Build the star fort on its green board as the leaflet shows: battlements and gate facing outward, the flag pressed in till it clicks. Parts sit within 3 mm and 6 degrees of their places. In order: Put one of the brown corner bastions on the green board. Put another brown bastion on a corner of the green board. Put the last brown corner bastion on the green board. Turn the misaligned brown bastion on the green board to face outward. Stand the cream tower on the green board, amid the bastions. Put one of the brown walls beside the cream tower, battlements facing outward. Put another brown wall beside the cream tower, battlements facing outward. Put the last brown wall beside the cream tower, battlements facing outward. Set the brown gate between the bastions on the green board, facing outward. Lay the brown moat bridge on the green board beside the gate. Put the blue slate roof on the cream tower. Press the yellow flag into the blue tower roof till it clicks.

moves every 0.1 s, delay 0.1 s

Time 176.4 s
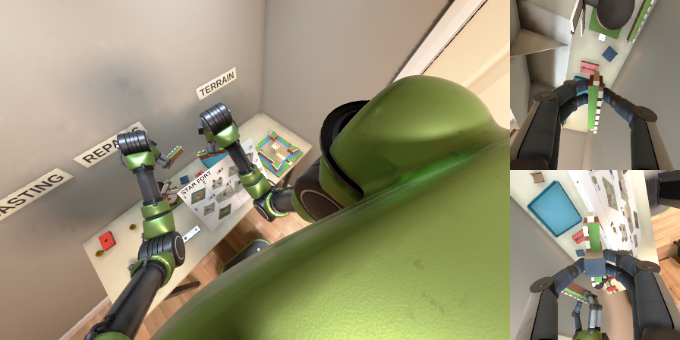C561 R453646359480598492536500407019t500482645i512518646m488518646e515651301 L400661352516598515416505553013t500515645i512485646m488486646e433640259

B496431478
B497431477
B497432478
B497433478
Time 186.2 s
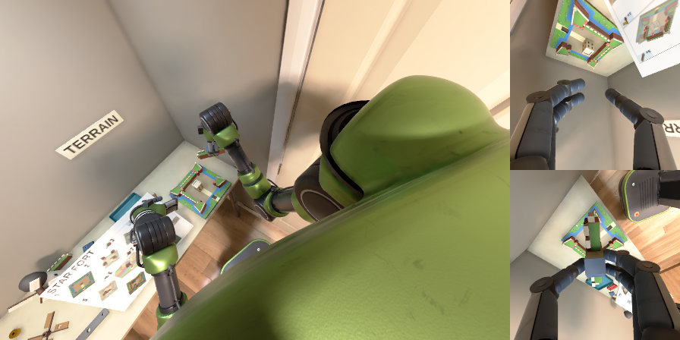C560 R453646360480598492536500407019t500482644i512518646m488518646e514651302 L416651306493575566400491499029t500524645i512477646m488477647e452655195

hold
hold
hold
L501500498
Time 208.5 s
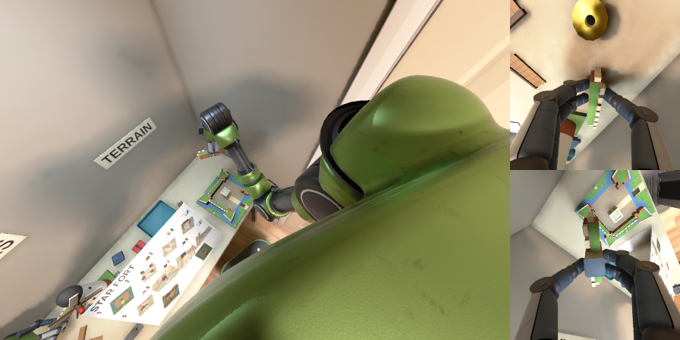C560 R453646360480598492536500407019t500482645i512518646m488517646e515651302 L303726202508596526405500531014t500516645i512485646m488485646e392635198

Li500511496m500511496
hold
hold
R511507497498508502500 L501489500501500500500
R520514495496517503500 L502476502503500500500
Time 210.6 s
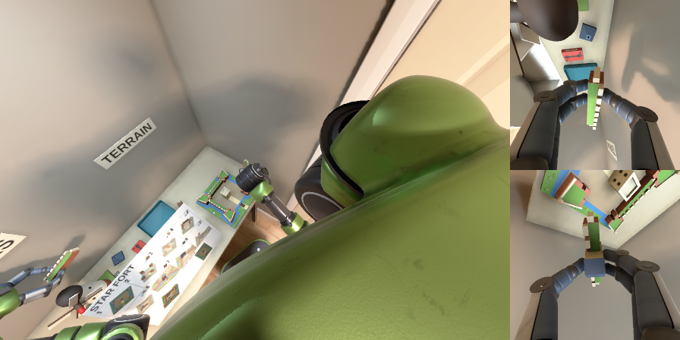C560 R494681349468576557406470487019t500482645i512518646m488517646e560650259 L335669251527580554422485561013t500515644i512485646m488485646e417650212

R522517494505521503500 L557512556496525495500
L557513555495524495500
R505503499501504501500 L558514555495523495500
L558514554496522496500
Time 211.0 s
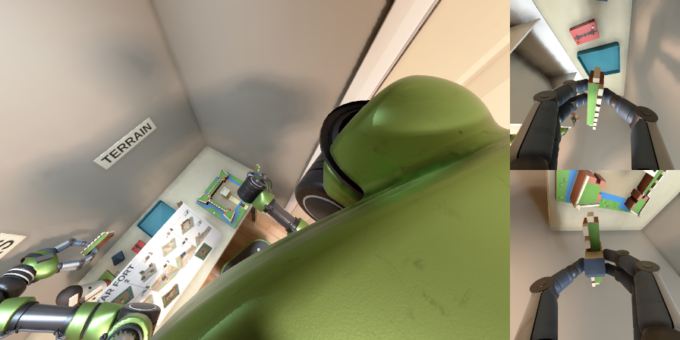C560 R501686347480572567406467507019t500482645i512518646m488517646e563649258 L351672268543581541439492579013t500515644i512485646m488485646e420651216

R501499499 L558514554497522496500
L558514553497522497500
L559515553497521497500
L559515553498521498500t500489496m500512495
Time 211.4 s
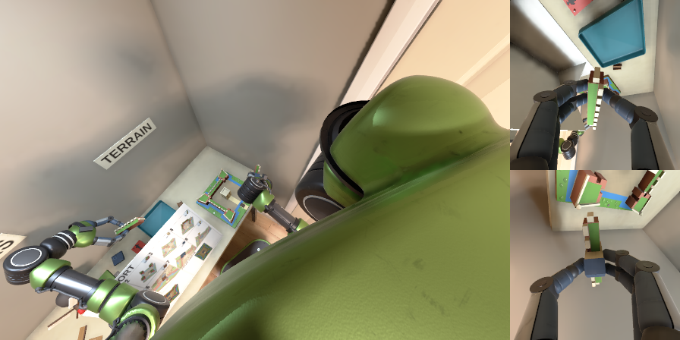C560 R501686347480571567406466508019t500482645i512518646m488517646e563649258 L370678285555580524461499592013t500515644i512485646m488485646e424652222

L560515553498520499500
L560514552499520500500
L561514551499519501500
L561514551499519502500
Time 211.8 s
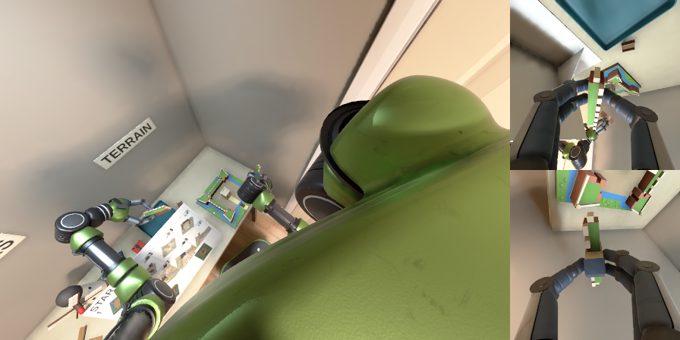C560 R501686347480571567406466508019t500482645i512518646m488517646e563649258 L390683303560580508485502599013t500515644i512485646m488485646e426651228

L562515550500518502500
L562515550500517503500
L562514549501517504500
L563514549502517505500
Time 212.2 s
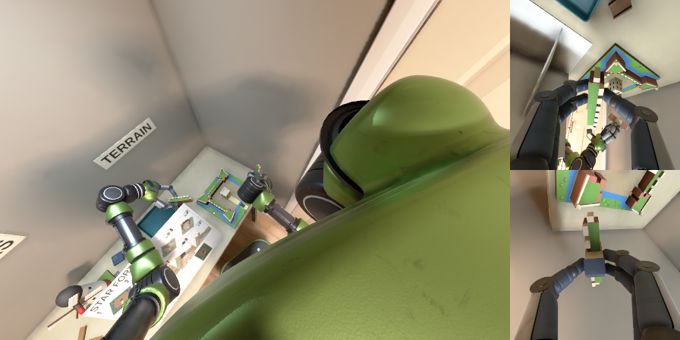C560 R501686347480571567406466508019t500482645i512518646m488517646e563649257 L412689321558581492509504600013t500515644i512485646m488485646e429649239

L563514548503516506500
L564515548503515506500
L564516546504515508500
L564517546505515509500
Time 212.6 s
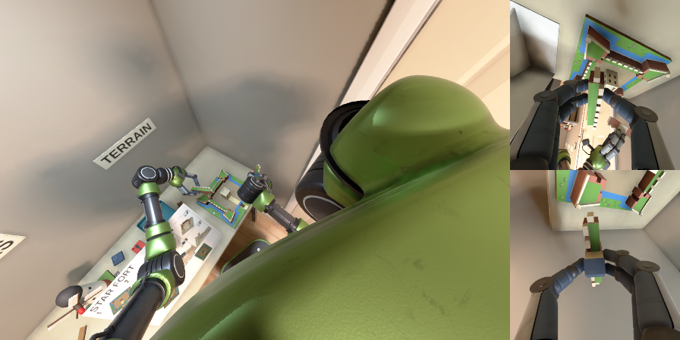C560 R501686347480571567406466508019t500482645i512518646m488517646e563649257 L430693335551585484525503597013t500515644i512485646m488485646e432646248

L564520545506515512500
L562523542507515513500
L554525535507514514500
L543525527506512513500
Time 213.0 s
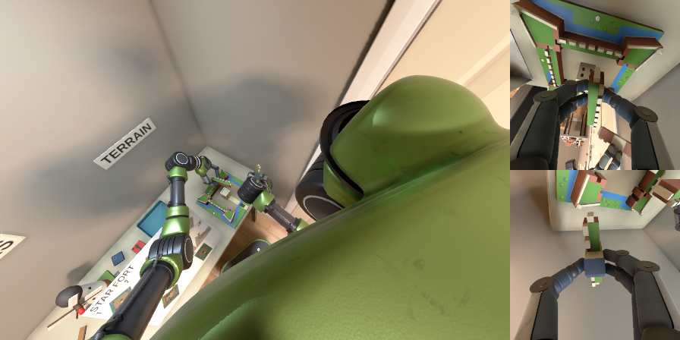C560 R501686346480571567406466508019t500482645i512518646m488517646e563649257 L451700351537591481542502591013t500515644i512485646m488486646e439641261

L528523517505509510500
L515520509503505506500
L505515503
L501510500
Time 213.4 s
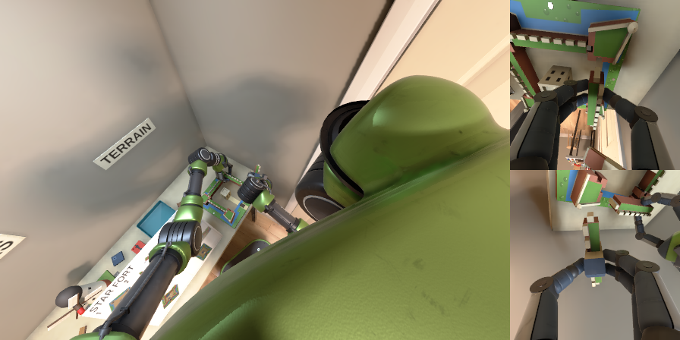C561 R501686346480571567406466508019t500482645i512518646m488517646e563649257 L462709358523596482552504585013t500515644i512485646m488486646e445635270

hold
hold
hold
hold
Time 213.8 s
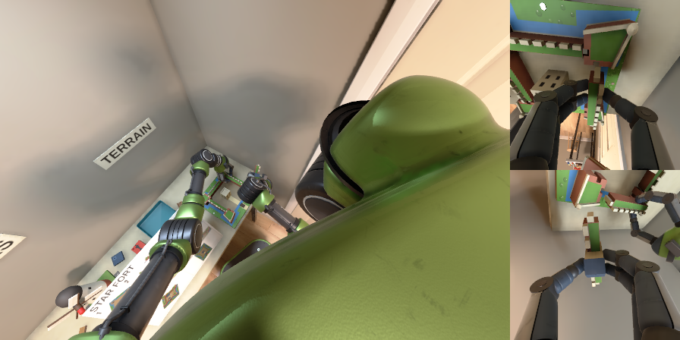C560 R501686346480571567406466508019t500482645i512518646m488517646e563649257 L463711359522596482552504585013t500515644i512485646m488486646e445634270

hold
L499499498
R499500498 L498499497
Li500512495m500511496
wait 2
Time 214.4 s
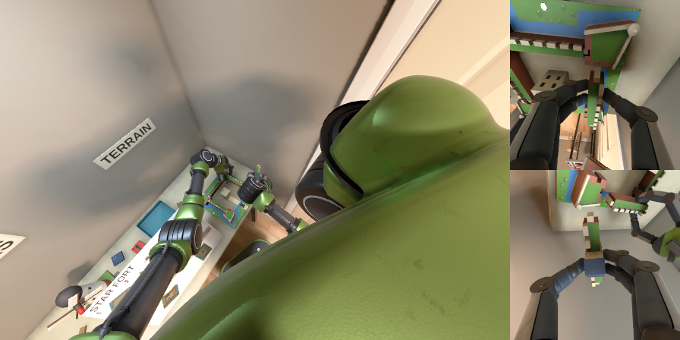C560 R501686346480571567406466508019t500482645i512518646m488517646e563649257 L462711358522596482552504585013t500515644i512485646m488485646e445635270

hold
L500501498500501500500
L500504497
L500505497500501501500
L500506497
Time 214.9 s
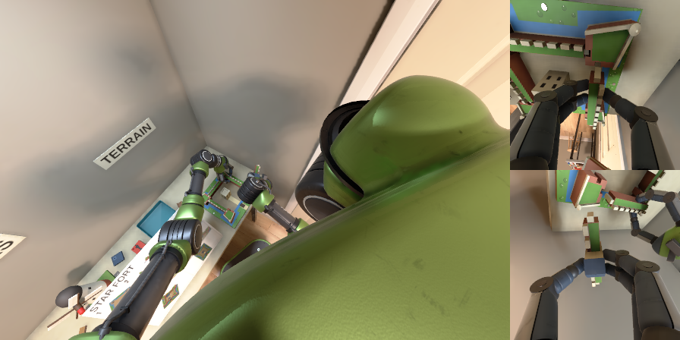C560 R501686346480571567406466508019t500482645i512518646m488517646e563649257 L462712358522596482553504585013t500515644i512486646m488486646e445634270

L500506498
L500507498
L500506498
L500506498
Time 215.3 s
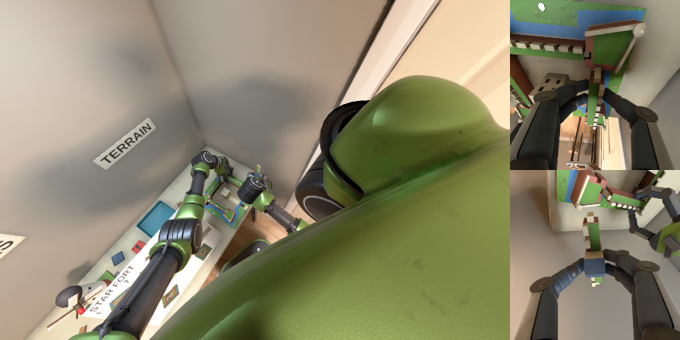C560 R501686346480571567406466508019t500482645i512518646m488517646e563649257 L462715358521596482553504585013t500515644i512486646m488486646e445634271

L500507498
L499507499
L499507499
L499506499
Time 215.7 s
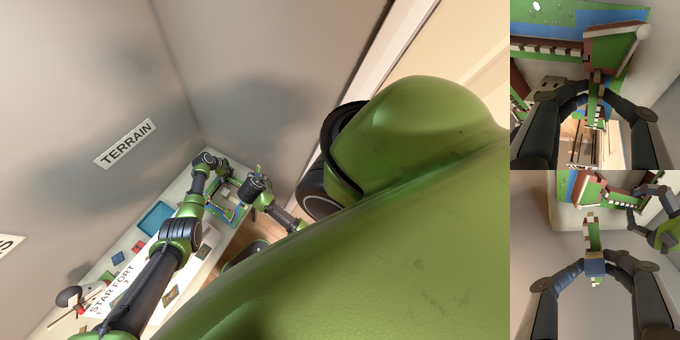C560 R501686346480571567406466508019t500482645i512518646m488517646e563649257 L462717358521596482553504585013t500516644i512486646m488486646e445633271

L500506499
L500506499
L500507498
L500507498
